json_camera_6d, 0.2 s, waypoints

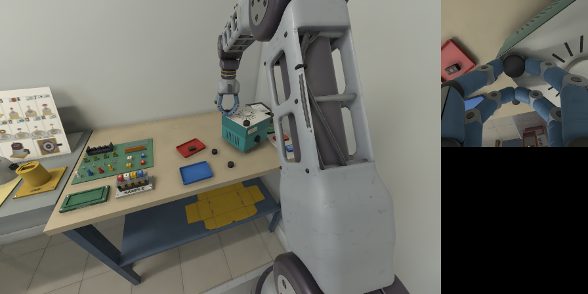R 31 -158 728, 0 78 63, 100 -4 6, 21, tips 18 -18 146, 18 18 146, -18 6 142, -18 -5 142. Base. Head -19 39. Camera 502, 0 -78 -63
{"arm": {"position": [0.031, -0.158, 0.728], "rotation": [-0.076, -0.623, 0.778, 0.997, -0.044, 0.061], "gripper": 0.021, "thumb": [0.018, -0.018, 0.146], "index": [0.018, 0.018, 0.146], "middle": [-0.018, 0.006, 0.142], "ring": [-0.018, -0.005, 0.142]}, "base": [0.000, 0.000, 0.000], "head": [-0.334, 0.677]}

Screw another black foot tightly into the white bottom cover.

{"arm": {"position": [0.022, -0.158, 0.729], "rotation": [0.425, -0.566, 0.706, 0.905, 0.269, -0.329], "gripper": 0.007, "thumb": [0.019, -0.001, 0.139], "index": [0.018, -0.007, 0.135], "middle": [-0.018, -0.005, 0.136], "ring": [-0.018, 0.006, 0.136]}, "base": [0.000, 0.000, 0.000], "head": [-0.341, 0.675]}
